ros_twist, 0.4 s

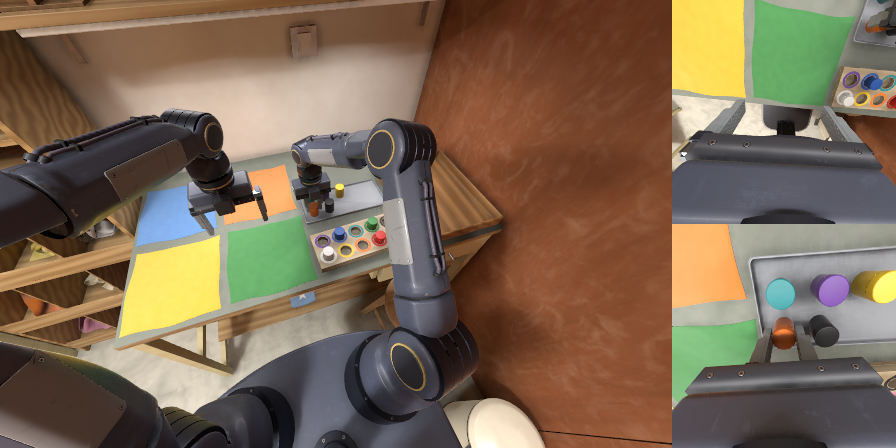R 586 -143 42, 0 0 -100, -1 -100 0, 32. L 441 67 228, 0 0 -100, 0 -100 0, 110. Base. Camera 43 -26 674, 57 -21 -80, -34 -94 0

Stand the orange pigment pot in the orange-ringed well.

right_twist: {linear: {x: 0.000, y: 0.000, z: 0.000}, angular: {x: 0.01, y: 0.01, z: 0.00}}
right_gripper: {position: 0.028}
left_twist: {linear: {x: 0.000, y: 0.000, z: 0.000}, angular: {x: 0.00, y: 0.00, z: 0.00}}
left_gripper: {position: 0.110}
cmd_vel: {linear: {x: 0.000, y: 0.000}, angular: {z: 0.000}}
